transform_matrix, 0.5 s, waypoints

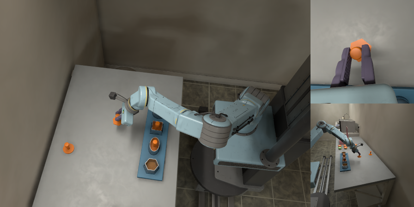R 646 95 116, 62 4 -79, 9 -100 2, 18. Base. Camera 498 733 1276, -1 -52 -85, -99 -8 6
matrix: 0.783 0.090 0.615 0.646 0.082 -0.996 0.041 0.095 0.616 0.018 -0.787 0.116; gripper: 0.018
base: 0.000 0.000 0.000

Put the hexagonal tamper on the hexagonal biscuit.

matrix: 0.764 0.233 0.601 0.517 0.194 -0.972 0.131 0.234 0.615 0.017 -0.788 0.122; gripper: 0.009
